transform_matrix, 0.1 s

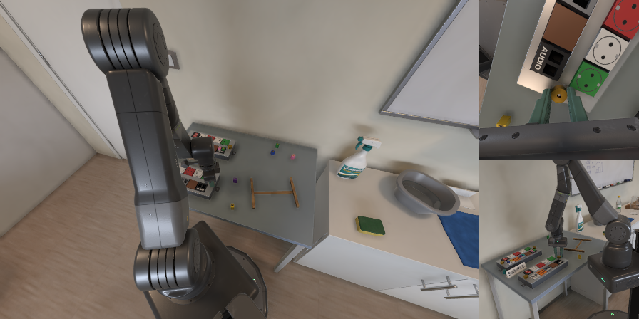R 295 -264 56, 0 0 -100, 86 -52 0, 23. Base. Head -43 50. Camera -113 -54 737, 47 -44 -76, -69 -73 0
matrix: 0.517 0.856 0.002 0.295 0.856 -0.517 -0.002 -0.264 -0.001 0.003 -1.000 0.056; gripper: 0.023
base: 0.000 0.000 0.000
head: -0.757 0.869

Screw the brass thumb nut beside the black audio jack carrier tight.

matrix: 0.858 0.513 0.000 0.295 0.513 -0.858 -0.002 -0.264 -0.001 0.002 -1.000 0.056; gripper: 0.018
